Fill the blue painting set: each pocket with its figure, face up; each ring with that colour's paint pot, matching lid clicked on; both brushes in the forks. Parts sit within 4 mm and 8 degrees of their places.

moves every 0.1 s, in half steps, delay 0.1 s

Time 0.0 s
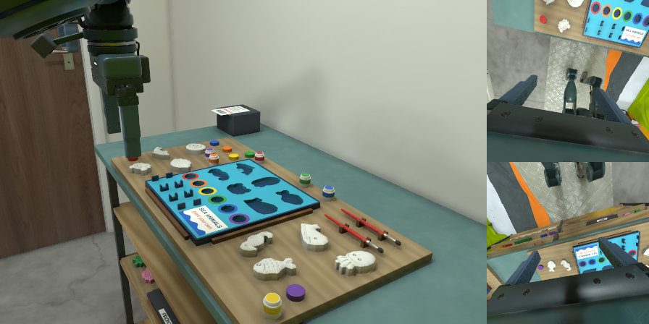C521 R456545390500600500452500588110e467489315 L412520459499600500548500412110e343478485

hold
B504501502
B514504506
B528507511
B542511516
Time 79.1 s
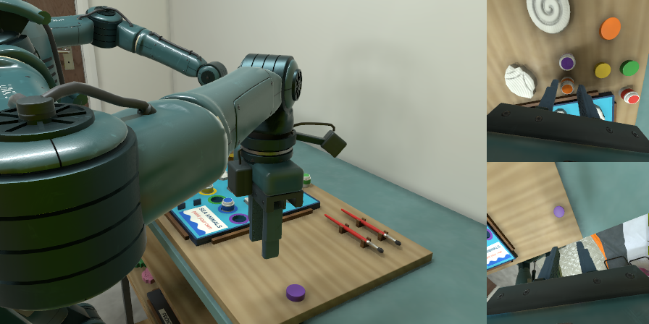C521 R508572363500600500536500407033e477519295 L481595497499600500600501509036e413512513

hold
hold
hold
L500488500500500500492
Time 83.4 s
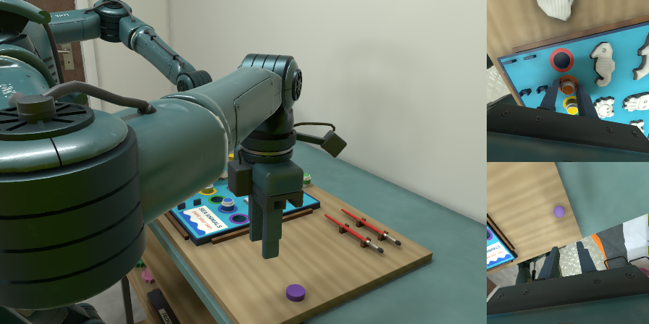C521 R508572363500600500536500407033e477519295 L474593461499600500600501509032e422507505

L520442548500510500505
L532466581500516500500
L540488602499520502500
L542500611499522502500e491516511
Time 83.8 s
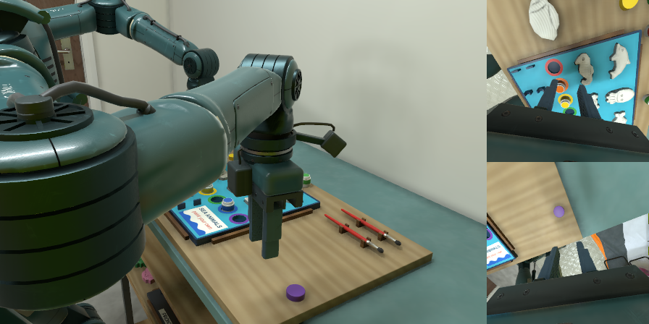C521 R508572363500600500536500407033e477519295 L479582470500600500600500502037e418504508

L543500609500522500500e497518505
L543500609501522498500e506518499
L541504605501522498500
L539510597501520498500
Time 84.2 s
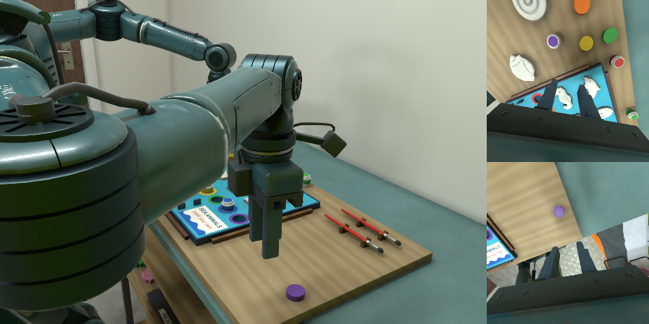C521 R508572363500600500536500407033e477519295 L488582493499600499599501486037e417508510

L530518573500516500500
L518524539
L506524513503504499500
L502514501
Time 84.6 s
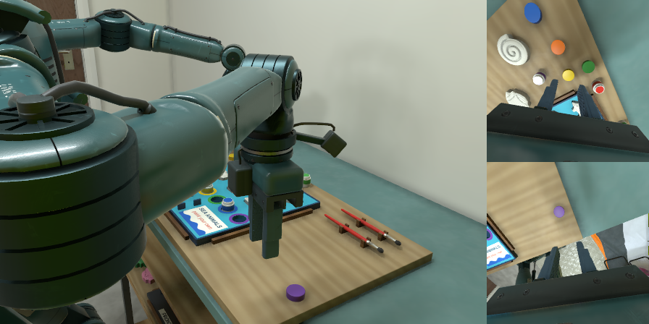C521 R508572363500600500536500407033e477519295 L494585509499600498597501475037e421514507

hold
hold
L500512500
L500524500
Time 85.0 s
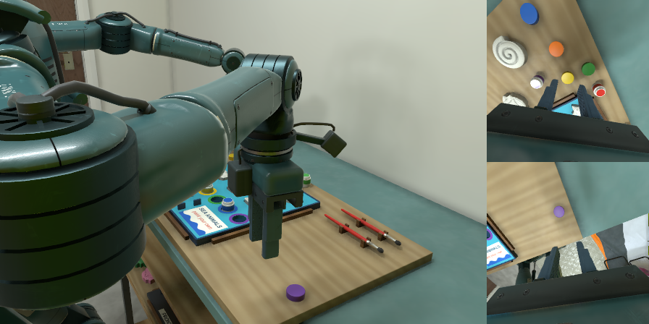C521 R508572363500600500536500407033e477519295 L494587509500600500597500475037e421515506

L500542500
L502550501
L500544500
L500524500
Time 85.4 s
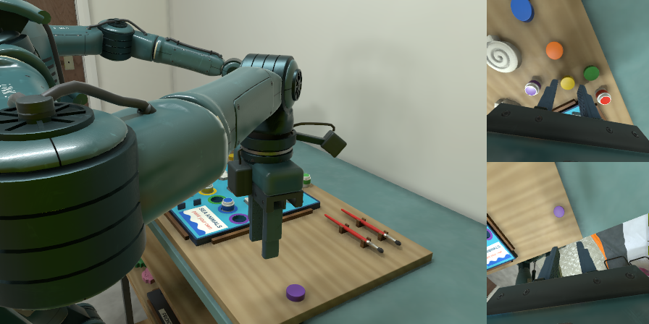C521 R508572363500600500536500407033e477519295 L494595509499600500597500475037e422520505

L500510500
hold
hold
L500500500500500500480
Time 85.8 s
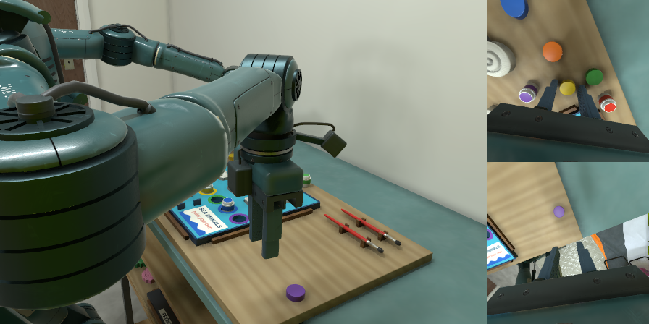C521 R508572363500600500536500407033e477519295 L494598509500600500597500475037e423522505

hold
hold
hold
L500498500
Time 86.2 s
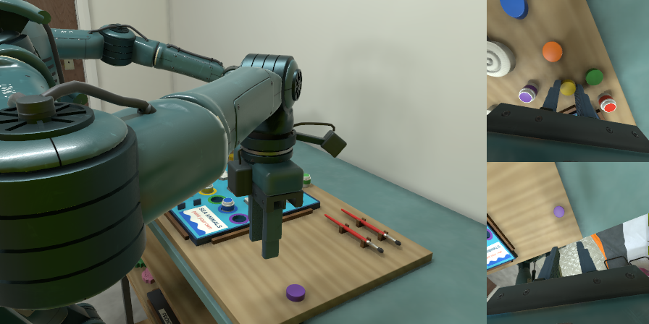C521 R508572363500600500536500407033e477519295 L495598509500600500597500475027e423522505

L500486500
L500470500e498474503
L499442497
L497422486
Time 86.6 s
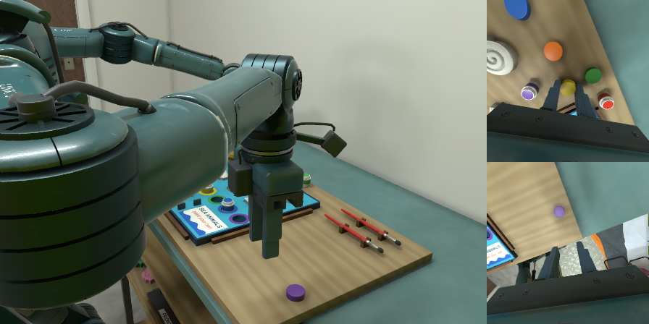C521 R508572363500600500536500407033e477519295 L494595509500600500597500475027e422520505

L488434450
L481462413
L475486391e494468501
L474494386
